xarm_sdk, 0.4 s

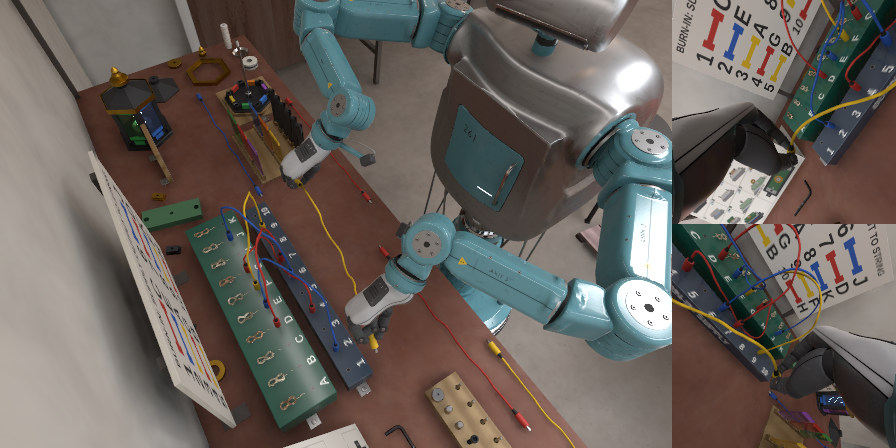R 521 -156 167, -2 -29 -96, 100 -6 0, 1, tips 14 35 125, 16 58 126, 6 45 66. L 579 213 166, 5 29 -96, -99 15 -1, 1, tips 14 -35 124, 16 -58 125, 7 -45 65. Base. Camera 753 401 890, -28 -48 -83, -85 52 -2
right.set_servo_cartesian([520.7, -155.5, 167.1, 180.0, 16.7, 86.5])
right.set_gripper_position(13)
right.move_thumb(14.5, 34.7, 124.7)
right.move_index(16.2, 57.7, 126.4)
right.move_middle(6.4, 44.5, 65.8)
left.set_servo_cartesian([579.4, 212.7, 166.5, -179.7, 17.1, -98.7])
left.set_gripper_position(12)
left.move_thumb(14.3, -35.1, 124.2)
left.move_index(16.3, -58.3, 125.4)
left.move_middle(6.7, -44.6, 65.3)
base.move(0.0, 0.0, 0.0)

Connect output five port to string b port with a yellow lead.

right.set_servo_cartesian([549.8, -124.2, 212.5, 179.9, -0.2, 86.6])
right.set_gripper_position(3)
right.move_thumb(15.2, 42.6, 122.6)
right.move_index(17.2, 50.1, 124.2)
right.move_middle(6.4, 44.6, 65.9)
left.set_servo_cartesian([613.6, 219.4, 211.9, -179.8, -0.1, -94.6])
left.set_gripper_position(0)
left.move_thumb(15.3, -41.3, 122.4)
left.move_index(17.0, -52.8, 124.3)
left.move_middle(6.7, -44.6, 66.0)
base.move(0.1, 0.0, 0.0)
